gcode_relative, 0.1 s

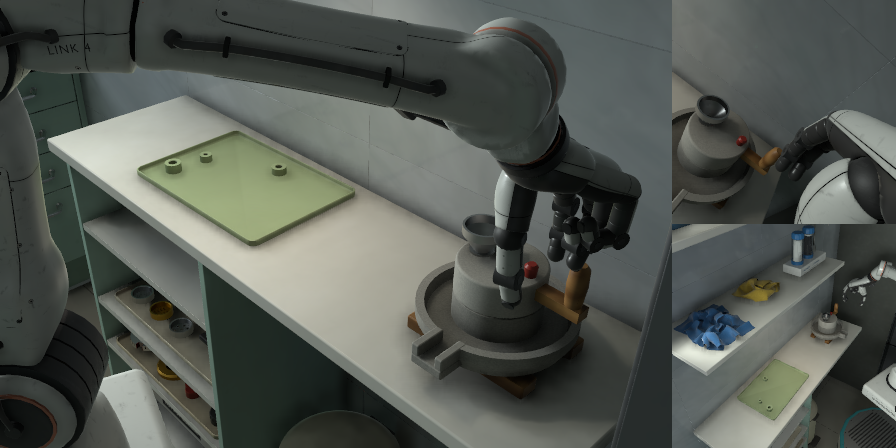R 575 -122 237, 3 -2 -100, 95 33 2, 80, tips 21 16 177, 34 117 178, 9 117 178, -14 57 94, -30 55 85. Camera 92 -653 728, 35 77 -53, 91 -42 0

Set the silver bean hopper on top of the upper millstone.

G91 G1 X-3.4 Y-7.7 Z-0.9 A0.4 B0.1 C-0.2 S79.6
